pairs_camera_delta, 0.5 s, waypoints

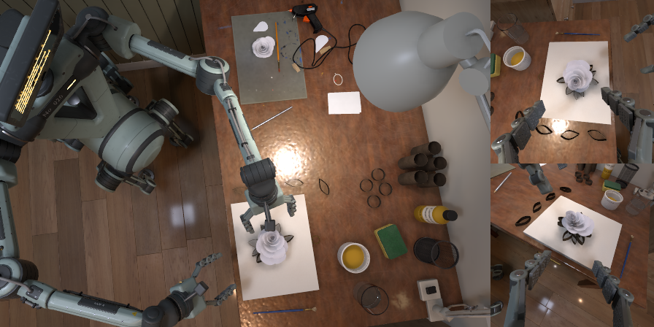R -61 309 879, 60 -20 78, 43 89 -11, 83. L 71 159 858, 18 57 80, -92 38 -6, 107. Camera 1774, 1 -12 -99

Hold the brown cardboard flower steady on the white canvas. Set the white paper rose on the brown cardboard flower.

done
